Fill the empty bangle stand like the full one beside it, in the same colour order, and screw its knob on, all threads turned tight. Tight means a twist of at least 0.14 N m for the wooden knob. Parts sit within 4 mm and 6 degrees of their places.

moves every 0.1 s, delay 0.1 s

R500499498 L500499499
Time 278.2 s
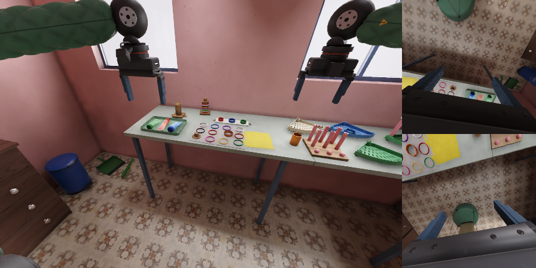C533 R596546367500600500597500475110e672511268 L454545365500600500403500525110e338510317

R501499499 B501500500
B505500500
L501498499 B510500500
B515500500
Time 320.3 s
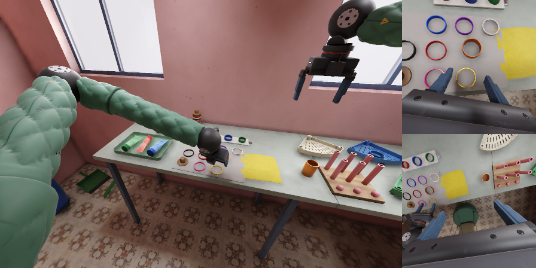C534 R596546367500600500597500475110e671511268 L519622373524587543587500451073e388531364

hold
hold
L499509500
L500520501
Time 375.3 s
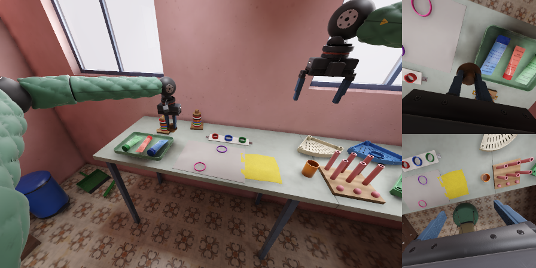C534 R596546367500600500597500475110e672511267 L458603423500600500401500511027e357534346

L473499555501453500500e521501516
L472499556501453501500e526501519
L474498555501454501500e529503521
L474499552501456501500e530506521
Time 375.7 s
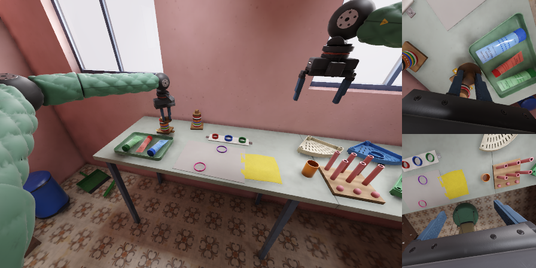C534 R596546367500600500597500475110e672511267 L447603446500600499416500446027e363534350

L479499542501465500500e528505519
L485499530501474500500
L493498515501486501500
L498498504501495501500
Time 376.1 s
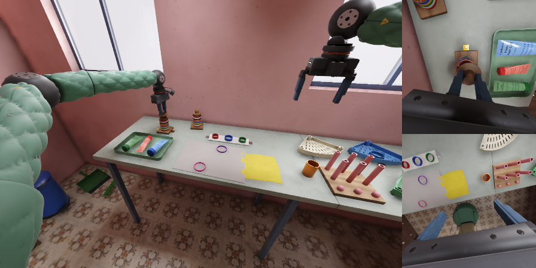C534 R596546367500600500597500475110e672511267 L438603464500600499454500411027e371534355

hold
hold
hold
hold
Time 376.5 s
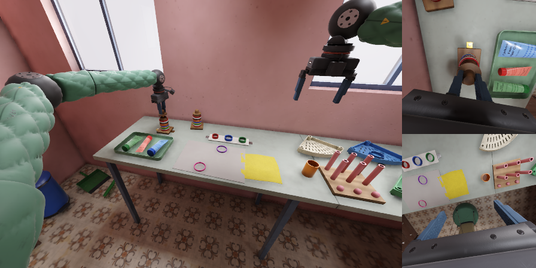C534 R596546367500600500597500475110e672511267 L437603466500600500458500409027e372534356

L501502499
L501505499500497500500
L501505499500484500500
L500503499500470500500e511502507
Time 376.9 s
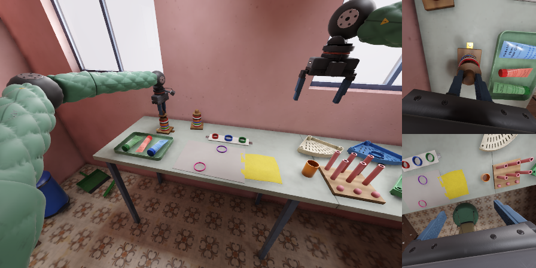C534 R596546367500600500597500475110e672511267 L437605466500600500462500408027e372535356

L500501499500462500500
L500500499500459500500
L500500499500459500500e511501506
L501499499501459500500
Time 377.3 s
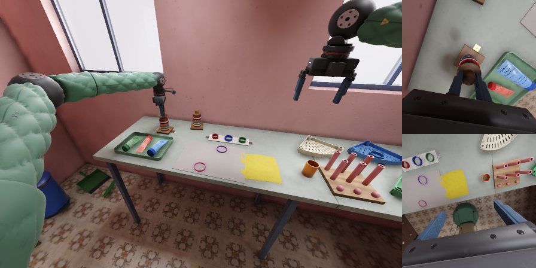C534 R596546367500600500597500475110e672511267 L437606466500600500515500401027e373535356

L501498499501460500500
L500499498500462500500e511500507
L500499499500476500500
hold
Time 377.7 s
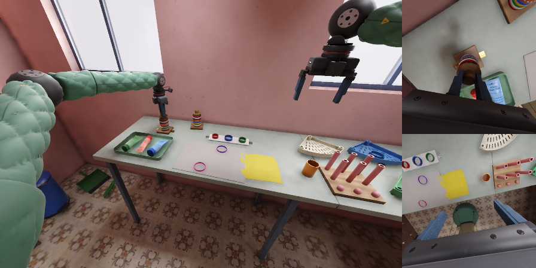C534 R596546367500600500597500475110e672511267 L437606466500600500564500423027e373533356

L500498499500498500500
hold
hold
hold
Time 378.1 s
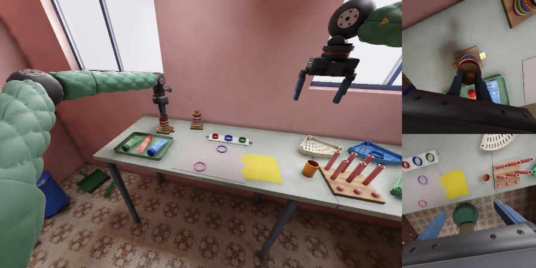C534 R596546367500600500597500475110e672511267 L437606466500600500567500425027e373532356

L501498498
L501499498
L501500499
L500501499500512500500e507517508
L500501499500534500500
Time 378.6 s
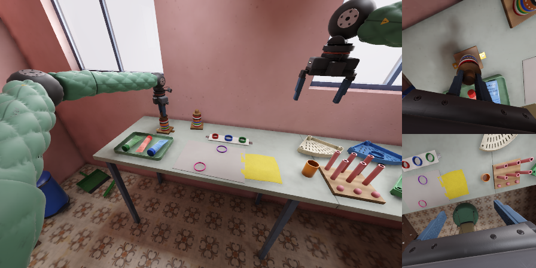C534 R596546367500600500597500475110e672511267 L437607466500600500566500425027e373533356

L500501499500551500500
L500501499500557500500
L500501499500558500500e508509506
L500501499500557500500
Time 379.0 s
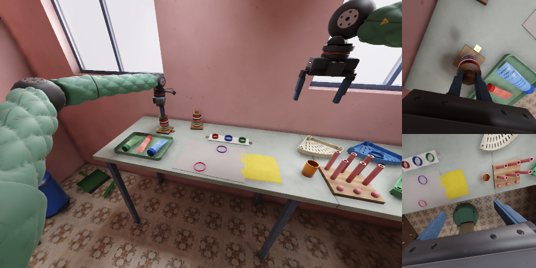C534 R596546367500600500597500475110e672511267 L437607466500600500502500400027e372538357

L500501499500557500500
L500501499500559500500e507508505
L500501499500559500500
L500501500500558500500
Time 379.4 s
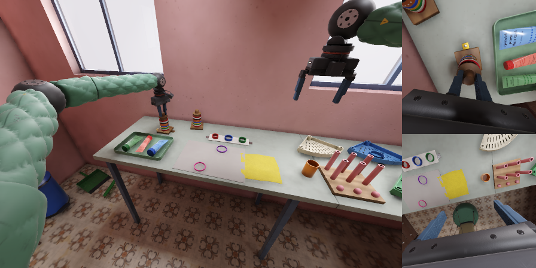C534 R596546367500600500597500475110e672511267 L437607466500600500429500430027e372540357

L500501500500557500500e508509506
L500501500500557500500
L500501500500557500500e508506505
L500501500500559500500
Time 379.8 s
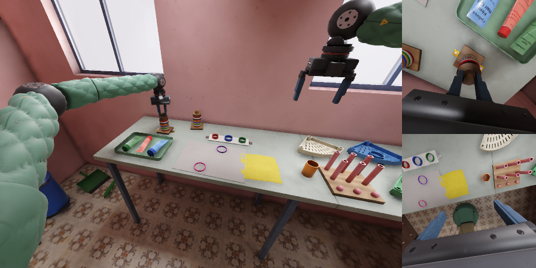C533 R596546367500600500597500475110e672511268 L437607466500600500400500503027e371542357

L500501500500558500500e508506505
L500501500500558500500
L501501500500557500500e509506506
L501500500500557499500
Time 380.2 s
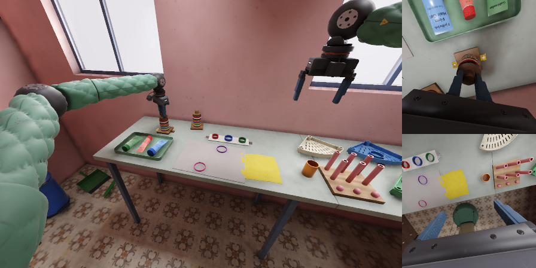C534 R596546367500600500597500475110e672511268 L437607466499600500434500575027e371543357

L501500500500557499500e507507504
L501500500500559500500
L501500500501558500500e509506507
L501500500501558500500
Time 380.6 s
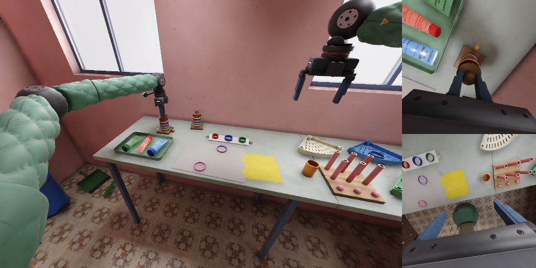C534 R596546367500600500597500475110e672511267 L437607466499600500510500600027e371544357

L501500500500557500500e509507506
L501500500500557500500e510506507
L501500500500558499500
L501500499500557499500e507506504
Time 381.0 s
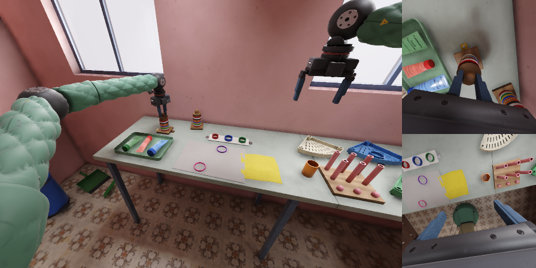C534 R596546367500600500597500475110e672511267 L437607467499600500578501562027e371545357

L501500499501559500500
L501500499501558500500e508506506
L501500499500554500500
L501500499500537500500
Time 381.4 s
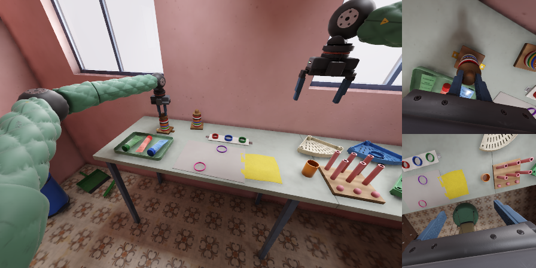C534 R596546367500600500597500475110e672511267 L437608466500600500599500486027e371547357

hold
L501500499500504500500
hold
hold
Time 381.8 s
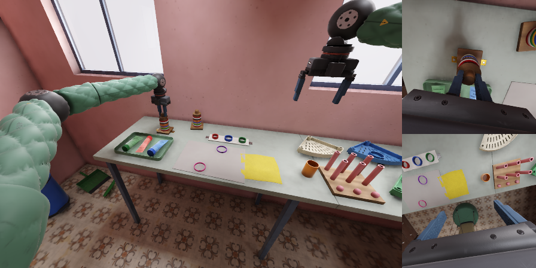C534 R596546367500600500597500475110e672511267 L437608466499600500593500463027e371548357

L500499499500500500513
L500499499500496500500e509500505
L500499499500477500500e510499506
L501498498500457500500
L501497498501446500500e508501505
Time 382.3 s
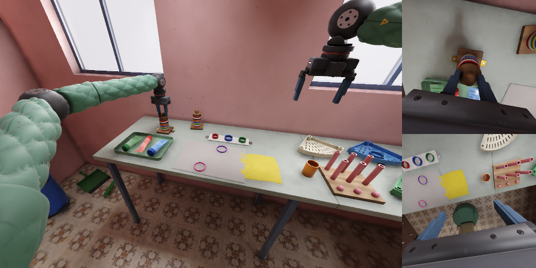C534 R596546367500600500597500475110e672511267 L437608466500600500597500475040e371546357

L500497498501443500500
L500497499500442500500e510501506
L500499499500443500500
L501498499500443500500e511499507
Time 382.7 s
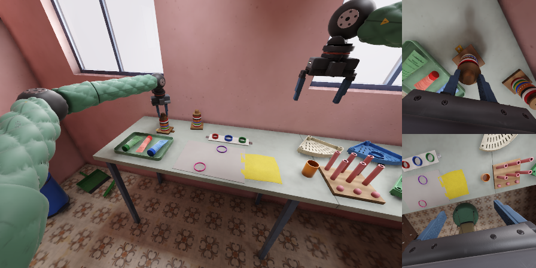C534 R596546367500600500597500475110e672511267 L437608466500600500586500551040e370546357

L501498498500443500500
L501497499500443500500e510498505
L500499498500444500500
L500498499500443500500
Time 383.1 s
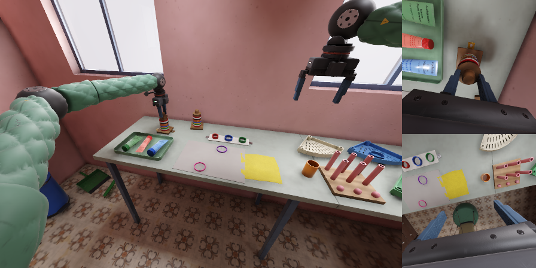C534 R596546367500600500597500475110e672511267 L437607466500600500522500598040e371544357

L500498499500444500500e510500506
L501498499500442500500
L501497498500442500500e510498506
L501498498500443500500
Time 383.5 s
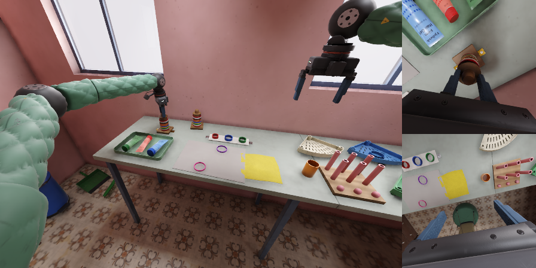C534 R596546367500600500597500475110e672511267 L437607466500600500444500583040e371543357

L500498499500444500500e510500506
L500499499500444500500
L500498499500443500500e510500506
L501498498500443500500
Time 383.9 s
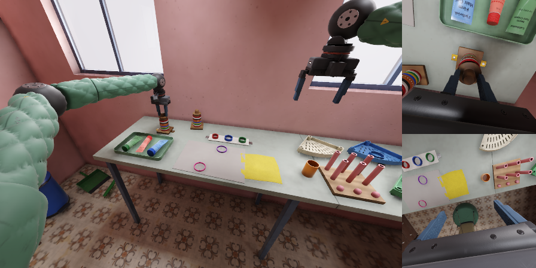C534 R596546367500600500597500475110e672511267 L437608466500600500401500516040e371542357

L501497498500442500500e511499507
L501498498500444500500
L500498499500443500500e511498506
L500498499500443500500
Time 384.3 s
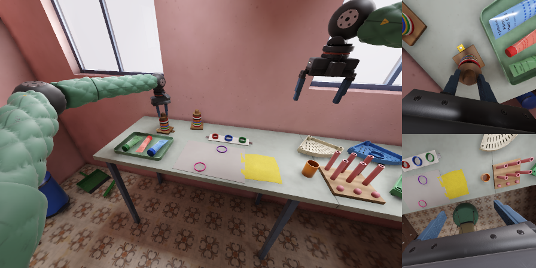C534 R596546367500600500597500475110e672511267 L437608466500600500420500440040e371541357

L500497499500444500500e510500506
L501498498500442500500
L501498499500443500500e511498506
L500499499500444500500
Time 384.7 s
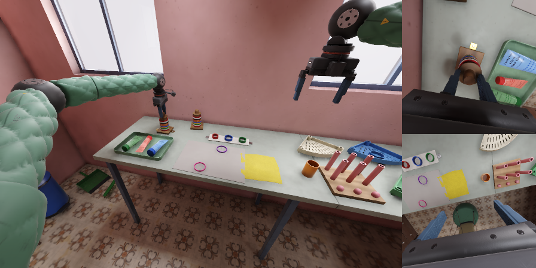C534 R596546367500600500597500475110e672511267 L437608466500600500490500401040e372539357

L500497499501442501500e511497506
L500498498501453501479
L501497498500474500500
hold
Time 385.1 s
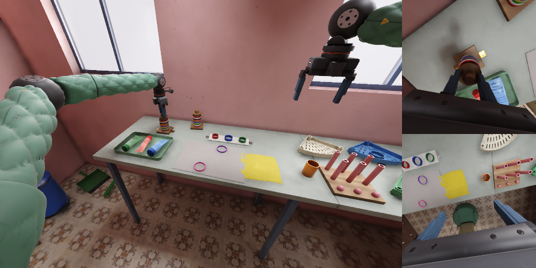C534 R596546367500600500597500475110e672511267 L437607466499600500561501420040e372537357

hold
hold
hold
L500499499500510500500
L500499499500531500500e509505506
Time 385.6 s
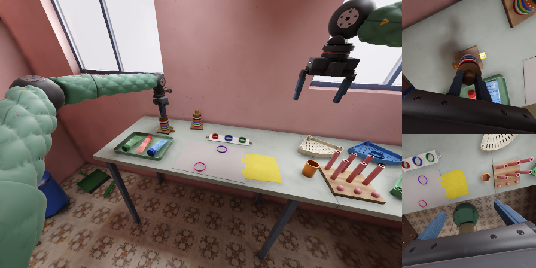C534 R596546367500600500597500475110e672511267 L437607466500600500566500425027e372537357

L500499499500549500500
L500499499500556500500e508509506
L500499499500557500500
L500499499500557500500e508506505
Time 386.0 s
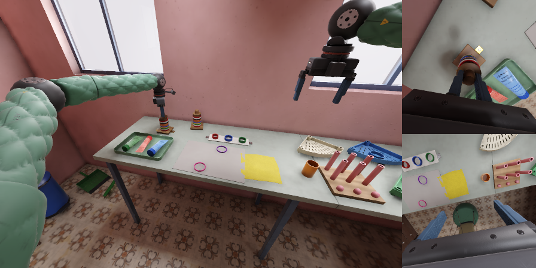C534 R596546367500600500597500475110e672511267 L437608466500600500514500401027e372538357

L500499500500558500500
L500499500500558500500
L500499500500557500500e508507505
L500499500501557500500
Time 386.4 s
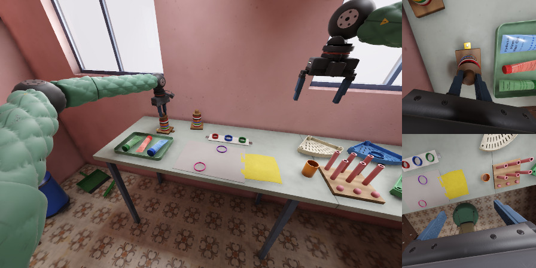C534 R596546367500600500597500475110e672511267 L437607466500600500438500422027e371540357

L500499500501558500500
L500499500500557500500e508507505
L501499500500557500500
L501499500500557500500e509507506
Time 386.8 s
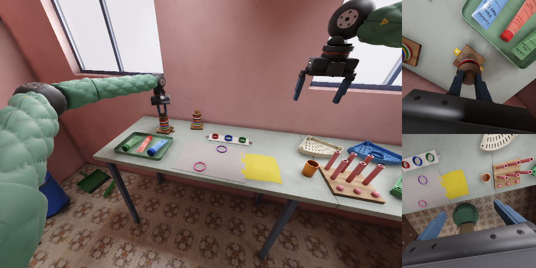C534 R596546367500600500597500475110e672511267 L437607466500600500400500493027e371542357

L501499500500557499500
L501499500500558500500e509506506
L501499500500556500500
L501499500500558500500e509506506
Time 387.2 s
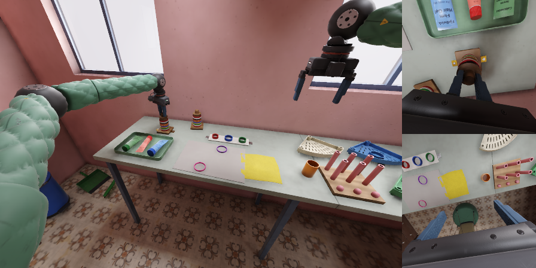C534 R596546367500600500597500475110e672511267 L437608466500600500425500567027e371543357

L501499500500558499500
L501499500500557499500e509505506
L501499500500558500500
L501499500501556500500
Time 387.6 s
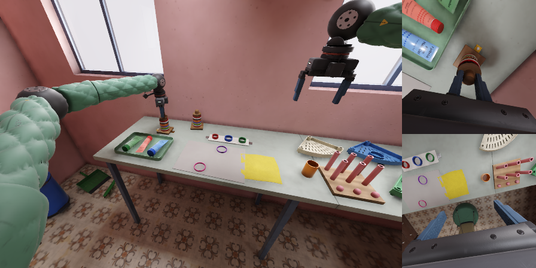C534 R596546367500600500597500475110e672511267 L437608466500600500499500600027e371545357

L501499499500557500500e508506505
L501499499500557500500
L501499499500557500500e509505506
L501499499500558500500
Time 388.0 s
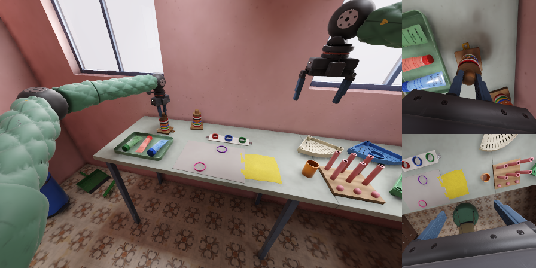C534 R596546367500600500597500475110e672511267 L437608466500600500571500570027e371546357

L501499499500557500500e509505506
L501499499500557500500
L501499499500556500500e509506506
L501499499500540500500
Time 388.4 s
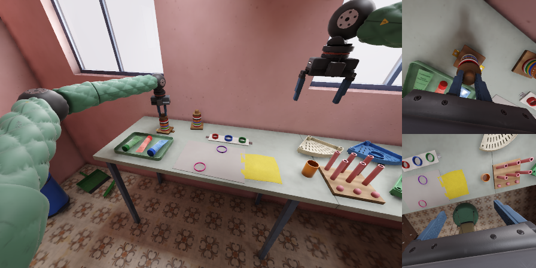C534 R596546367500600500597500475110e672511267 L437608466499600500600501497027e371547357

L501498499500517500500
hold
L501498499500500500500
L501498499500500500514
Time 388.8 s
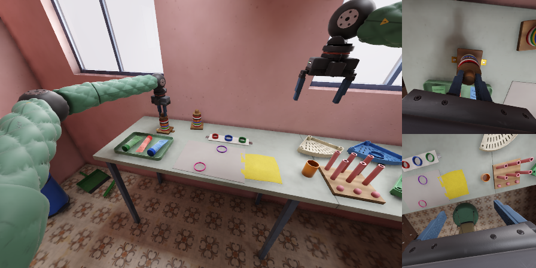C534 R596546367500600500597500475110e672511267 L437608466499600500592501462027e370547357

hold
L501499499
hold
hold
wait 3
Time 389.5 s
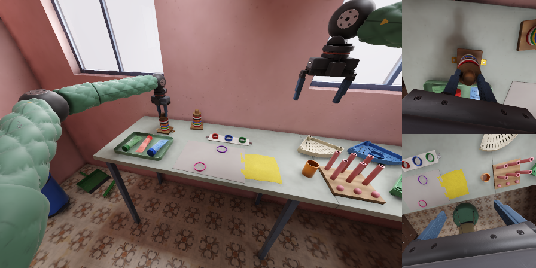C534 R596546367500600500597500475110e672511267 L437608466499600500592501462041e371547357

L500497498500498500500
L500497498500482500500e509500505
L500497498500460500500
L501498499500447500500e510502506
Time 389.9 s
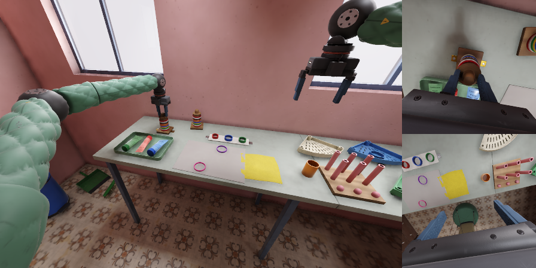C534 R596546367500600500597500475110e672511267 L437608466500600500597500477041e370547357

L500498499500442500500
L500498499501444500500e509500506
L500498499501443500500
L501497499500443500500e510498505
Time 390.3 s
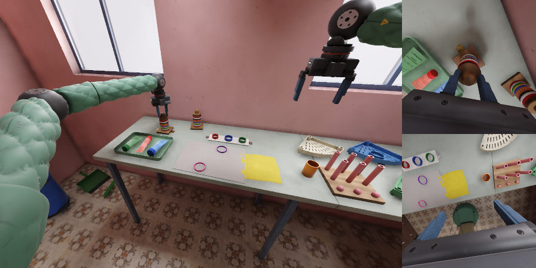C534 R596546367500600500597500475110e672511267 L437608466500600500583500555041e370546357

L501498498500443500500
L501497499500443500500
L500499499500443500500e510501506
L500499499500443500500
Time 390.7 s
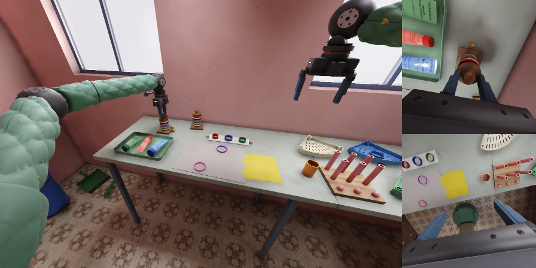C534 R596546367500600500597500475110e672511267 L437608466500600500516500599041e371545357

L501498498500444500500e510499506
L501498498500442500500
L500497499500442500500e511499507
L500498499500443500500
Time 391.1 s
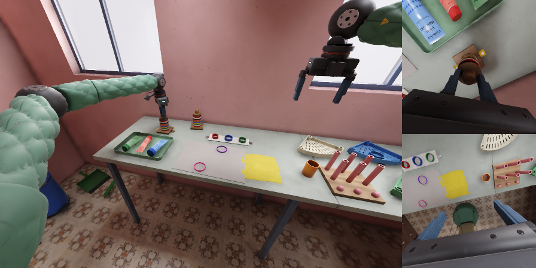C534 R596546367500600500597500475110e672511267 L437608466500600500440500580041e371544357

L500497499500443500500e511499507
L501498498500443500500
L501497499500444500500e510498505
L501499498500444500500
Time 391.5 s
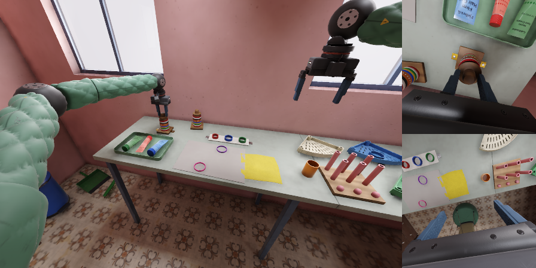C534 R596546367500600500597500475110e672511267 L437608466500600500401500511041e371542357

L500498499500442500500
L500498499500442500500e510501506
L500498499500443500500
L501497498501443500500e510497506
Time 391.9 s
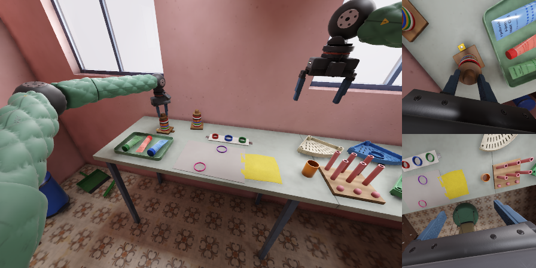C534 R596546367500600500597500475110e672511267 L437608466500600500424500435041e371541357

L501498498500442500500
L501497499500443500500e511499506
L500499499500443500500
L500498499500443500500e511497506
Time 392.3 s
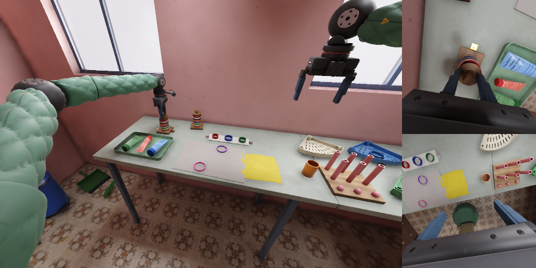C534 R596546367500600500597500475110e672511267 L437608466500600500495500400041e372539357

L500498498500444500500
L501497499500449500478
L500499498500470500500
L500499499500489500500
